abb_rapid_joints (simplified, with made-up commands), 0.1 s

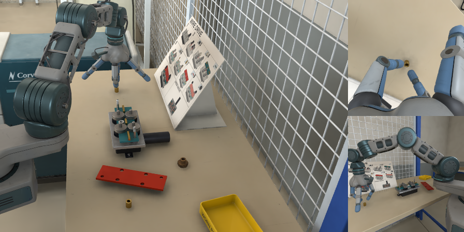R joints 4 -47 48 64 0 69 -17, 590 327 50, -1 -1 -100, 50 86 -1, 21, tips 0 -21 157, 123 0 139, 0 19 157, -123 0 139. Torso joints 576. Base. Camera 23 -908 773, 48 69 -54, 84 -54 6
MoveAbsJ [3.7,-46.6,48.2,63.6,0.3,68.8,-17.1], v10, fine, tool0;
g_MoveTo 20.7;
Set_thumb [0.0,-20.7,156.9];
Set_index [122.8,0.0,139.3];
Set_middle [0.0,19.0,156.7];
Set_ring [-122.7,0.0,139.4];
Set_torso [575.7];
Set_base [0.0,0.0,0.0];

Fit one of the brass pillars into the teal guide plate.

MoveAbsJ [3.4,-46.5,48.4,63.3,0.4,68.4,-17.1], v30, fine, tool0;
g_MoveTo 22.9;
Set_thumb [0.0,-21.5,157.1];
Set_index [124.2,0.0,138.3];
Set_middle [0.0,21.0,157.4];
Set_ring [-124.0,0.0,138.2];
